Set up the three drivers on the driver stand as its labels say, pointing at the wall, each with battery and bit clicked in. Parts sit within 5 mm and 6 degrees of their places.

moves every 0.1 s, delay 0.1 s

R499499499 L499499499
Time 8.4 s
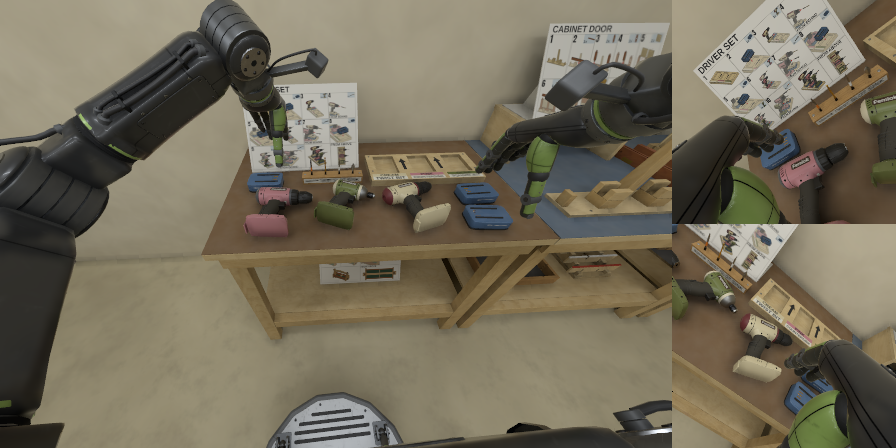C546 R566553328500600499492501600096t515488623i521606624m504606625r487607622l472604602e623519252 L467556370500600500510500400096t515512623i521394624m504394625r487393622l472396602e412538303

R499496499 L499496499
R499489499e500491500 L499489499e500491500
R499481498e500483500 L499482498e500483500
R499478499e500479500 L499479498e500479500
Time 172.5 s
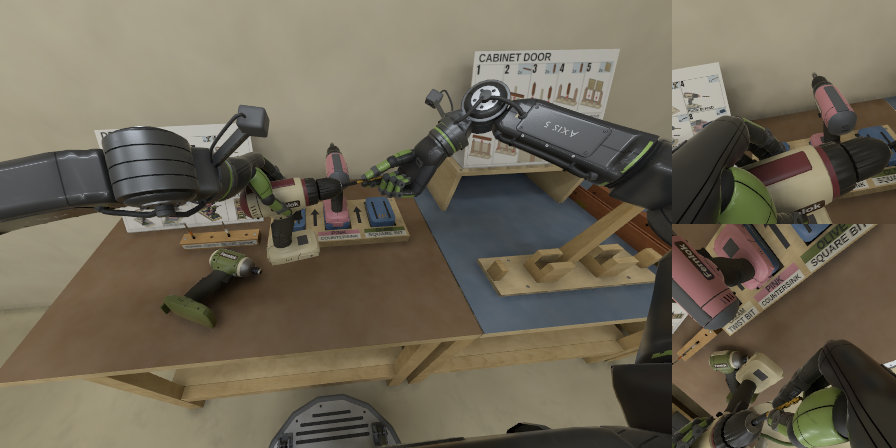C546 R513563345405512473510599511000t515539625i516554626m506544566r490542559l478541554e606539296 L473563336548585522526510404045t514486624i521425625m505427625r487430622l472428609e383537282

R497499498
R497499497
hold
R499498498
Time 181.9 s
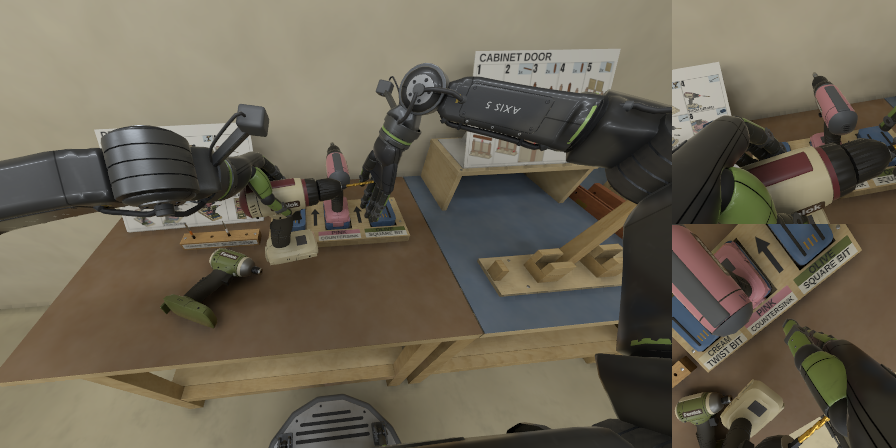C546 R501570347415548477544587520029t555604574i526642599m504654602r482645597l461621588e591528305 L473563336548585522526510404045t513486624i521426625m504427625r488430621l472429609e383537281

R530500505502499499500 L499496502500494500500
R524503502503497499500 L498497505500490500500
R511509497506493498500 L497498508500486500500t504452483r500505499
R500513491509490497500 L497498511500483500500
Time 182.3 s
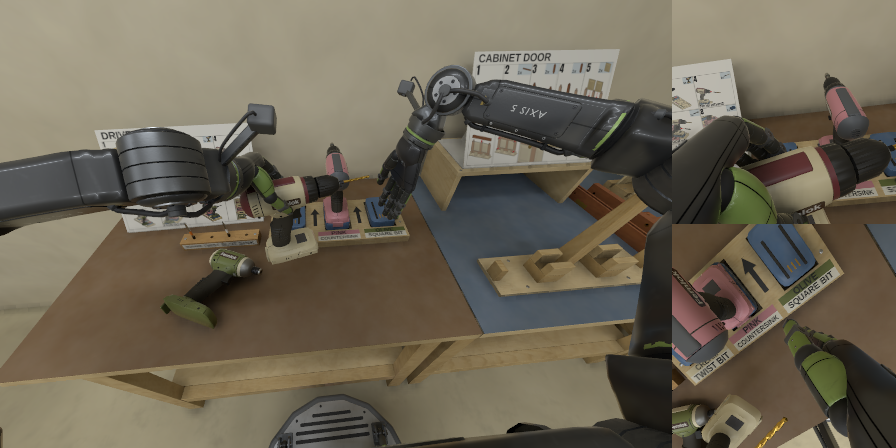C546 R512572349417550476545586525029t555604574i526642599m504654602r482645597l461621588e597529302 L473564338545585527536510407045t513486624i521426625m504427625r488430621l472428609e385536284

R492516487511488496500 L497498511500481500500
R489517486511487496500 L497498511500481500500
R487517485512487496500 L497498511500481500500
R487517485512487496500 L497498511500481500500
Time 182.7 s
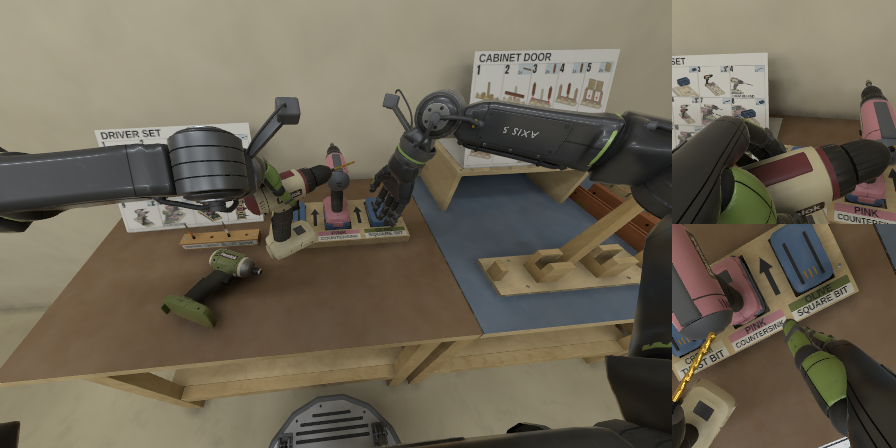C546 R509580344425558470542578546029t555604574i526642599m504654602r482645597l461621588e598531301 L471565344537585537560509421045t513486624i521426625m504427625r487430622l472428609e393534290

R487517484512487496500 L497497511500481500500
R488517484512487497500 L497498511500481501500e523490512
R488517485511487497500 L497498511500482501500e524481508
R488518485511487496500e492499506 L497497511501482500500t503452483r501506499l499503500e525476505
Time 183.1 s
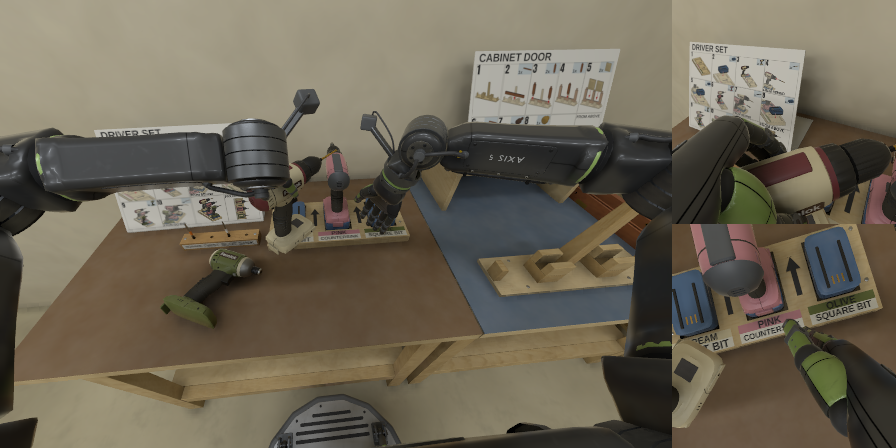C546 R504588337434568467535566567029t555604574i526642599m504654602r482645597l461621588e597532303 L470566350524586546580509441045t513486624i521426625m504427625r487430622l472428609e403532297

R487517484512487496500 L497497511501481500500e527476505
R487517484512488496500l500499501 L497498511500481500500e528477504
R487518484512488496500l499502497 L497498511500482500500e529479503
R488517485512487496500 L497497512500482500500e530481502
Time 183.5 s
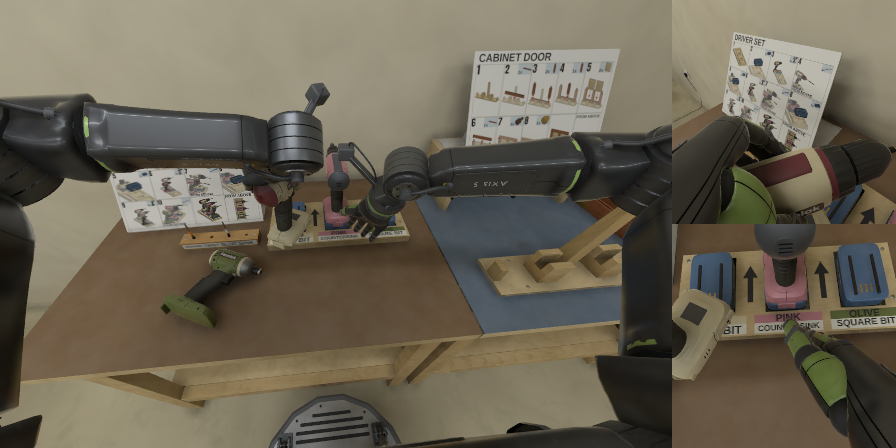C546 R499597331445577468523551583029t555604574i526642599m504654602r482645597l461620589e593532305 L468567356511586551593509465045t512486624i521426625m504427625r487430622l471428609e414522299

R488518484512487496500 L497497512500481500500e531488504
R488518484511487496500 L498497512500481500500e531492504
R487518484511487496500 L498499512500482500500e529498505
R486517485512487497500 L497500513501483500500e526506507
